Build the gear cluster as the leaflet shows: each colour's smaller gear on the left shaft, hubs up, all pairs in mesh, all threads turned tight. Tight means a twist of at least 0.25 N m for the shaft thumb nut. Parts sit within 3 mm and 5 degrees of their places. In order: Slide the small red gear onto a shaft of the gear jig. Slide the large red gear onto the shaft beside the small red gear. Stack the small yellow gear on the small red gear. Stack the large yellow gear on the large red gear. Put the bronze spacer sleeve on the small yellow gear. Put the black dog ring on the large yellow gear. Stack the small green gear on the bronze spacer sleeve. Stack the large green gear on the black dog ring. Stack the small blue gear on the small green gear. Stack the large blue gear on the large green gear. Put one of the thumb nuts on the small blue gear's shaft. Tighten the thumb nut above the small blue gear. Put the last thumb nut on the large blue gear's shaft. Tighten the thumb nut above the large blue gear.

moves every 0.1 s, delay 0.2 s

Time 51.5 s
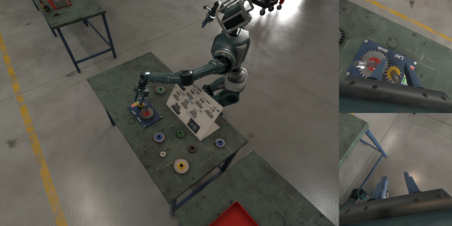C553 R578748695451587508517500599045e675729689 L440777478465587464428500570050e528712473

L502499462500516500500
L507501463500516500500
L511503464500516500500
L512504466500516500500
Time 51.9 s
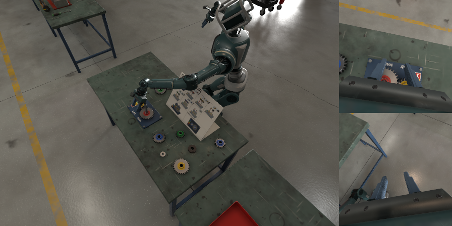C553 R578748695451587508517500599045e675729689 L438774462458587474447500585050e534714465

L511505468500515500500
L509505472500513500500
L506504480500508500500
L503502488500504500500
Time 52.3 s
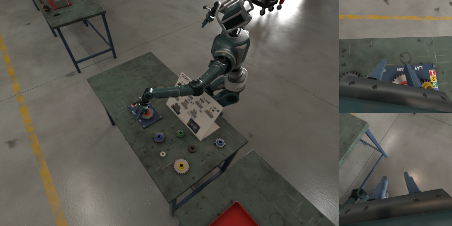C553 R578748695451587508517500599045e675729689 L442776446453587485469500595050e543717457

L501501495
hold
hold
hold
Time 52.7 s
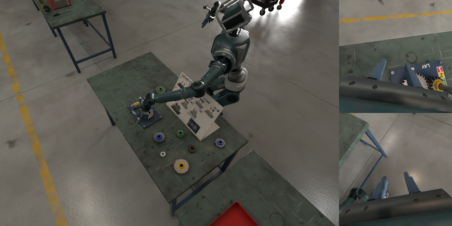C553 R578748695451587508517500599045e675729689 L444777440452587489477500597050e545718456

B498502507
L500500500 B495505520
B491508537
B488511550
B486514559
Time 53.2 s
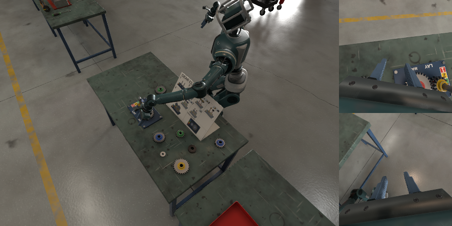C553 R575748693450587507514500599045e672729689 L448777434452587487474500597050e548718452

B484515565
B484515566
B485514562
B487512554
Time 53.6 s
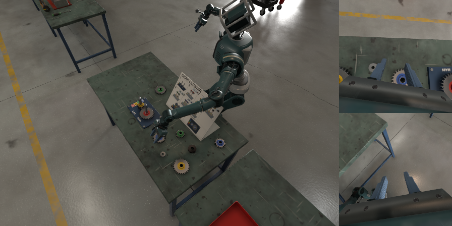C553 R557748675450587498496500600045e654729688 L478777398455587479457500590050e574718434

B490509542
L499500501499500500500 B493506527
L499500501
hold
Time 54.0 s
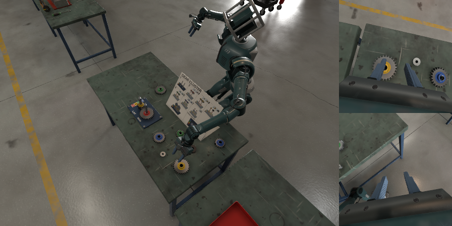C553 R544748655451587490480500598045e637729685 L513777369459587472443499582050e600718420

L500499500
hold
hold
hold
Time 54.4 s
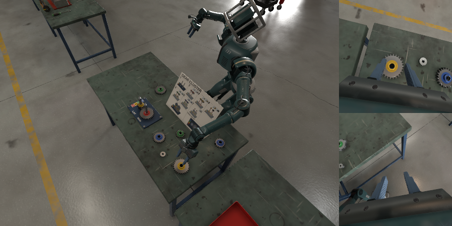C553 R543748653451587489478500598045e635729684 L516777367459587471442500581050e604718419

hold
L501513500
L502526500
L502531499
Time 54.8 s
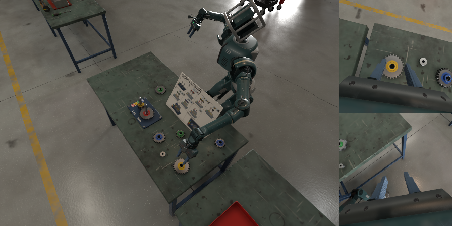C553 R543748653451587489478500598045e635729684 L516778367459586471441500581050e604718419

L502530499
L502525500
L501520500
L500518500
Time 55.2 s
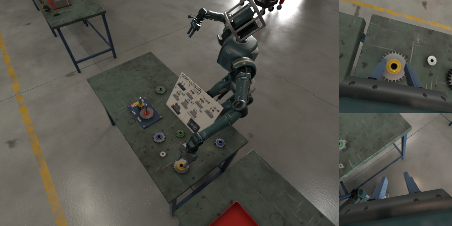C553 R543748653451587489478500598045e635729684 L517791366460587471441500581050e601721420

L500517500
L500513501
L500508500
hold
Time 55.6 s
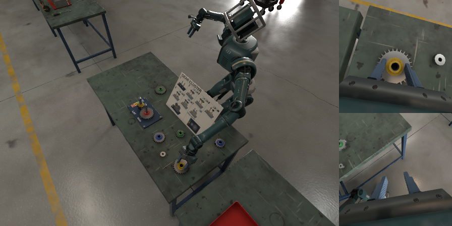C553 R543748653451587489478500598045e635729684 L517799366459587471441500581050e599724420

hold
hold
hold
L500500500500500500460
L500500500500500500460
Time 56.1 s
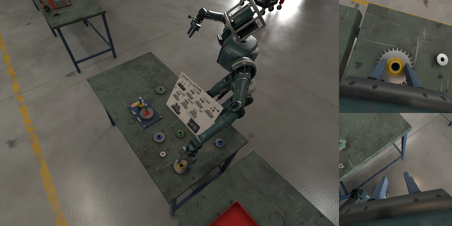C553 R543748653451587489478500598045e635729684 L517800366459587471441500581050e598725421

L500500500500500500460
L500500500500500500462
hold
hold
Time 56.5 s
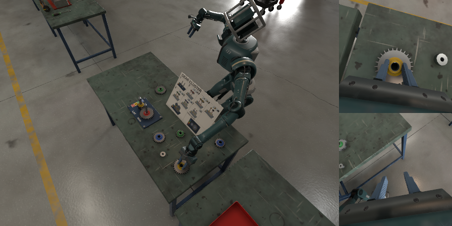C553 R543748653451587489478500598045e635729684 L517800366459587471441500581034e598724421

L500499500
L500494500
L500485501
L498470503
L496458507500498501500
L494451513
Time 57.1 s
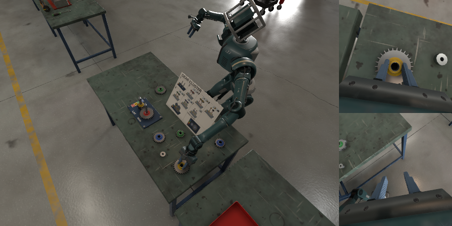C553 R543748653451587489478500598045e635729684 L517799366460587471441500581034e599724420

L492451518500498501500
L489454524500498501500
L487459528500498501500
L485463532
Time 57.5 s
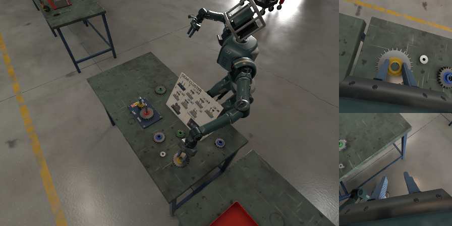C553 R543748653451587489478500598045e635729684 L515780371461587470439500579034e605719419

L484465535500499501500e494489502
L482468538500498501500
L482471540499498501500
L482476541
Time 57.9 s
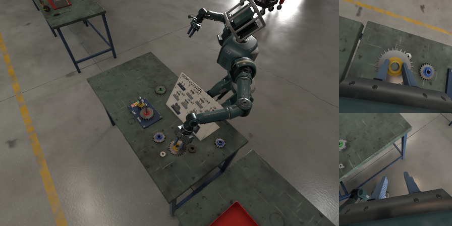C553 R543748653451587489478500598045e635729684 L510765385462587469437500578034e604715419

L482479541500499500500
L482485541500498500500
L484490538
L488494528500499501500
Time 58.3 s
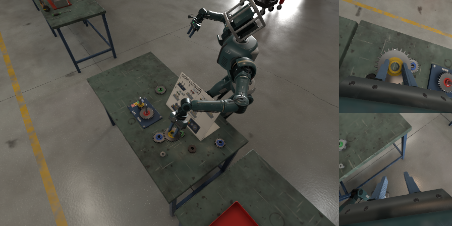C553 R543748653451587489478500598045e635729684 L501754405463587467435500576034e596710422

L493497517
L498498508
hold
hold
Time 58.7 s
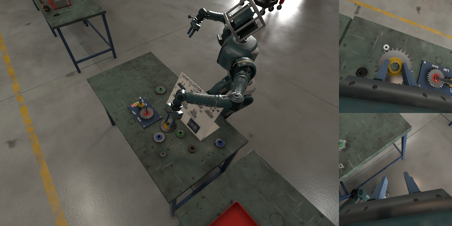C553 R543748653451587489478500598045e635729684 L496753415463587467434500575034e592709424

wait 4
L500496501
hold
L501496502
hold
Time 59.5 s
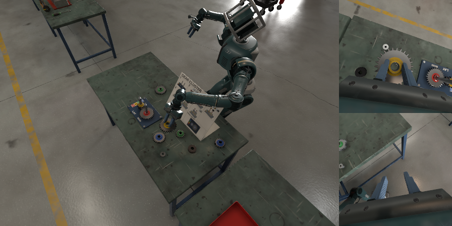C553 R543748653451587489478500598045e635729684 L496753415463587467434500575034e591709424

hold
B502498497
B507492490
B513484481
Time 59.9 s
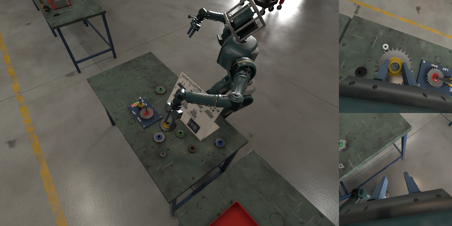C553 R543748653451587489478500598045e635729684 L496753416463587467434500575034e592709424

B519477472
B523472466
B525469464
B524470464
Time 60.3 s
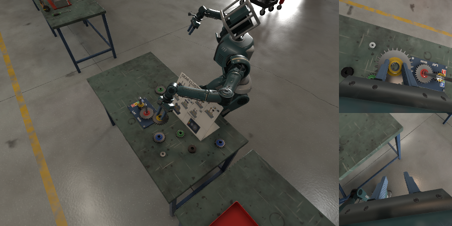C553 R543748667450587492485500599045e637729690 L481753433460587470439500579034e579709432

B521474469
B516480476
B510488485
hold
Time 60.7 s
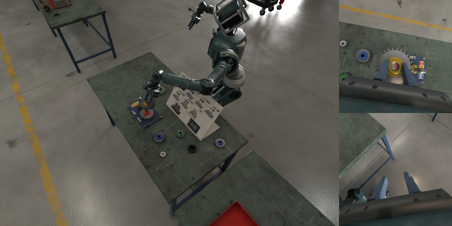C553 R545748688450587497495500600045e642729702 L459753463458587474447500585034e556709452

hold
hold
hold
hold
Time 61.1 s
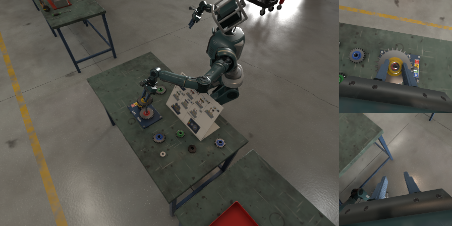C553 R546748691450587498497500600045e643729705 L456753467457587475449500586034e551709457

hold
hold
L501498501
L500504503
L499510505
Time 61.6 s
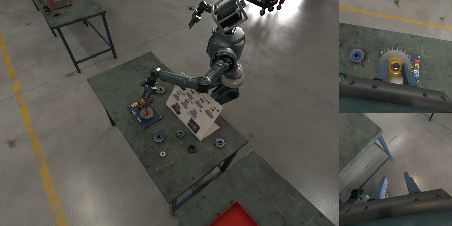C553 R546748691450587498497500600045e643729705 L456753467457587475449500586034e551709457

L498511506
L499510505
L500508503
L501506501
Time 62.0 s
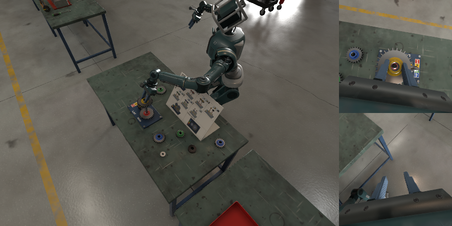C553 R546748691450587498497500600045e643729705 L455758468457587475449500586034e550710458

L501505501
L501505501
L501505501
L501506500
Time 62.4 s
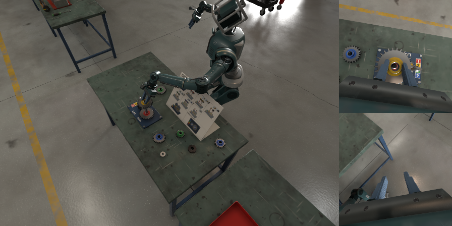C553 R546748691450587498497500600045e643729705 L455762469457587475449500586034e549711458

L501506500
L501508500
L501513501
L501518501
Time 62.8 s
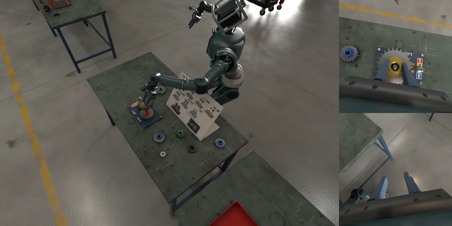C553 R546748691450587498497500600045e643729705 L455767469457587475449500586034e549713458

L501520501
L501521500
L501521500
L501519501
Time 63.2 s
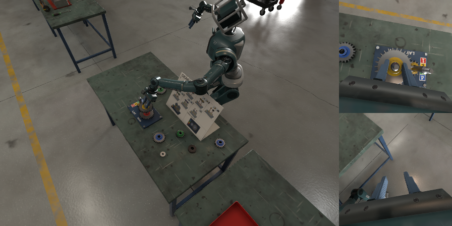C553 R546748691450587498497500600045e643729705 L455775469457587475449500586034e548715458

L501514501499500500500
L501509500
L501505500
L501504500
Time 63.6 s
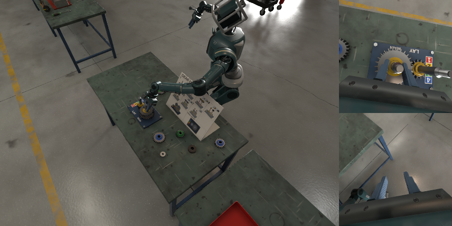C553 R546748691450587498497500600045e643729705 L455786469457587474449500586034e547718459

hold
hold
L501497501500500500511
L501499500
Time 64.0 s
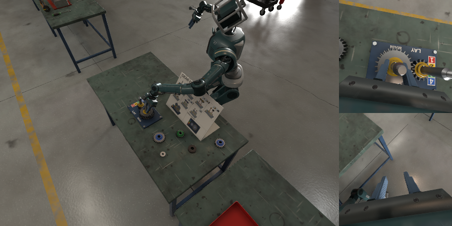C553 R546748691450587498497500600045e643729705 L455788469457587474449500586034e547719459

L502502500
hold
L501501500500500500503
L503497502500501500500
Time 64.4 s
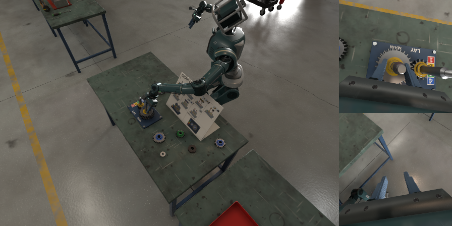C553 R546748692450586498497500600045e643729705 L455788469457587474449500586045e547719459

L506492503
L509485506500505500500
L512479510500511500500
L512475511500515499500
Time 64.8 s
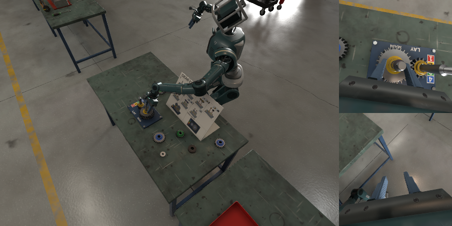C553 R546748691450587498497500600045e643729705 L456786470457587475450500586048e548718458

L511472512500517499500
L509470512501518500500
L506469511501518500500
L501467509500517500500
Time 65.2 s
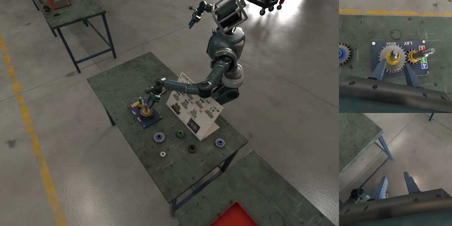C553 R546748691450587498497500600045e643729705 L461775475452587484469500595048e556717453

L496467508500517499500
L491469506500518499500
L487470504500518500500
L484470502500518500500e490488507
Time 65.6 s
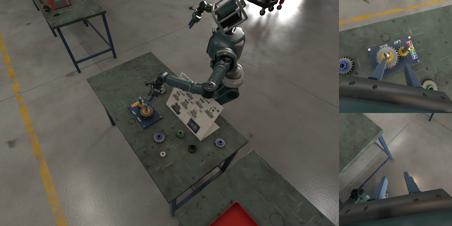C553 R546748692450587498497500600045e643729705 L462761479450587498496500600048e559715451

L483470501500518500500
L485469501500517500500
L489469502500517500500
L493469503500517500500
